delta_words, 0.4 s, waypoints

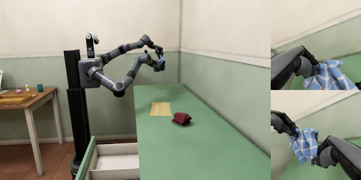R 169 231 1632, -8 51 86, 100 9 4, 0, tips 16 39 124, 24 51 125, 6 48 125, -14 43 56. L 231 152 1715, 21 96 -18, -93 13 -34, 0, tips 16 -39 125, 24 -53 125, 6 -52 125, -14 -43 56. Base. Camera 1338, -1 26 97, 100 4 0

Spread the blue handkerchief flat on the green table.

R left 25 up 43 near 12 tipnear 6 ccw 11 tipleft 5t503524490i499487495m500489494r500500500 L left 1 down 21 near 2 tipnear 12 cw 9 tipright 3t504474490i499514494m500511494r500500500 B500500500
